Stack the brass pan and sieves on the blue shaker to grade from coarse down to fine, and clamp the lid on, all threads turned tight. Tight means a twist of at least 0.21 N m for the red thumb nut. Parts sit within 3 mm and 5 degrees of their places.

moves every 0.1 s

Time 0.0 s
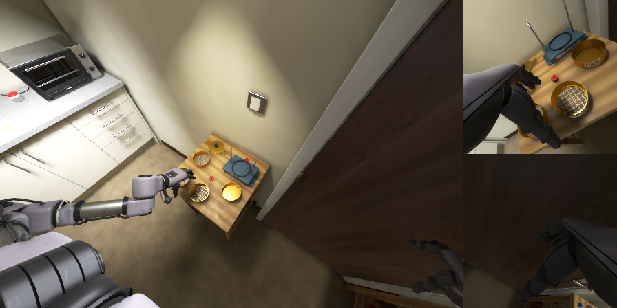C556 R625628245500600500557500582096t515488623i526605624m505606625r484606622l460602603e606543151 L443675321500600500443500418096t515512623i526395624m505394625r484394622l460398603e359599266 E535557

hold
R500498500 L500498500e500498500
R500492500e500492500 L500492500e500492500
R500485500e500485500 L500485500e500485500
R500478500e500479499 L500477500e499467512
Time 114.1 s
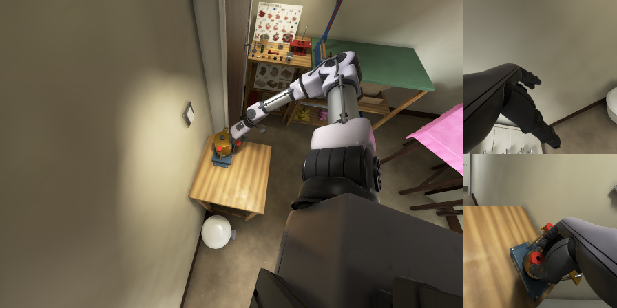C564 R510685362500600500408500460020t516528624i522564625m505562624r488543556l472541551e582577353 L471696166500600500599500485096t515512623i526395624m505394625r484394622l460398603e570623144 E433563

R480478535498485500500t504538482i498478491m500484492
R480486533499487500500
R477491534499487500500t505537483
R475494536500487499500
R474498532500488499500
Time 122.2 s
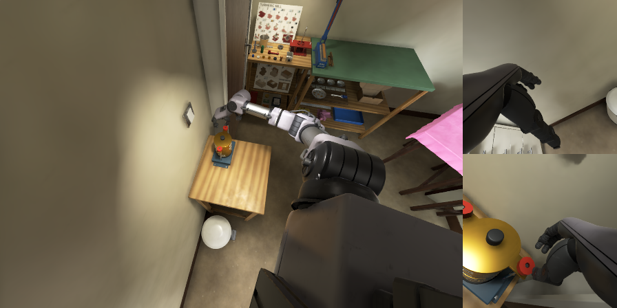C564 R489687390500600501400500503039t509522624i523576625m505576626r489540566l473538560e571622338 L471696167500600500599500485096t515512623i526395624m505394625r484394622l460398603e570623144 E433563

R504502476t503488501
R493501477t506494500
R483501486t507499500
R478501497t506503500
R480500509t503505500
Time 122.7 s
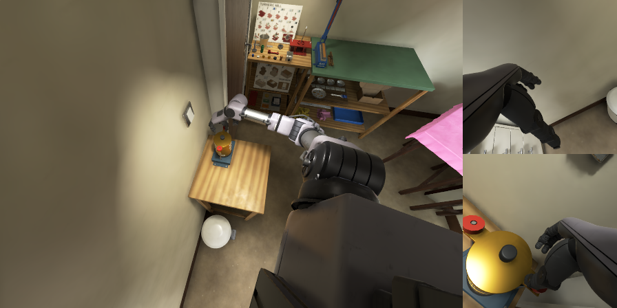C564 R483687383500600500400500504052t518509624i523576625m505576626r489540566l473538560e571625335 L471696166500600500599500485096t515512623i526395624m505394625r484394622l460398603e570623145 E433563

R485499517t501508500
R497499522t497509500
R510499523t495505500
R521501514t493501500
R525502504t494495501
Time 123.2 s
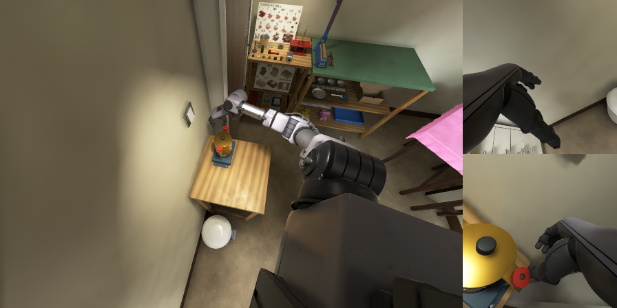C564 R484687391500600500400500504034t515527623i523576625m505576626r489540566l473538560e566625337 L471696166500600500599500485096t515512623i526395624m505394625r484394622l460398603e570623144 E433563

R523502492t496491501
R518502484t499487502
R510503484t503488501
Rt506493501
Rt506498500
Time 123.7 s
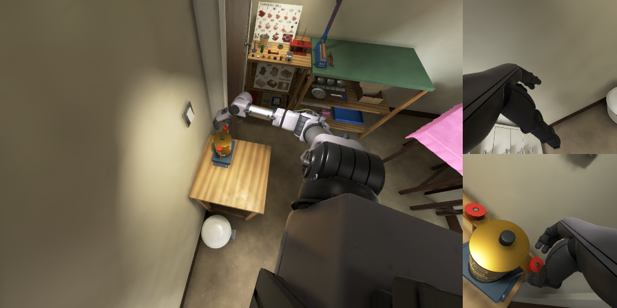C564 R490687386500600500400500503048t513513625i523576625m505576626r489540566l473538560e575620338 L471696166500600500599500485096t515512623i526395624m505394625r484394622l460398603e570623145 E433563

Rt503502500
Rt501504500
hold
R498500496t499503500
R493500488
R487501486t500503499
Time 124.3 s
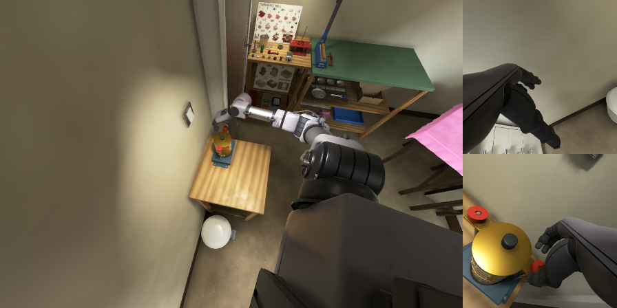C564 R488687384500600500400500503048t514513625i523576625m505576626r489540566l473538560e575621337 L471696166500600500599500485096t515512623i526395624m505394625r484394622l460398603e570623145 E433563

R479501492t501505499
R476500503t501507499
R480499514
R490498521t498506500
R504499523
